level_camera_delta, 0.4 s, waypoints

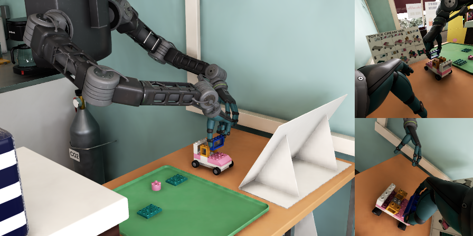R 122 665 1568, -5 100 -5, 65 7 75, 39, tips 17 10 125, 16 82 125, 7 45 62, -10 43 56. L 151 668 1787, -25 90 -37, -60 16 78, 96, tips 15 12 123, 21 -106 124, 4 -106 126, -12 -106 122. Base. Camera 776, -1 34 94, 100 3 0

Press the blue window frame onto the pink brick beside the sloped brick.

R500524500500500500485t502536492i503464491m500500500r500500500 L500500500t500500500m500500500r500499499 B500500500
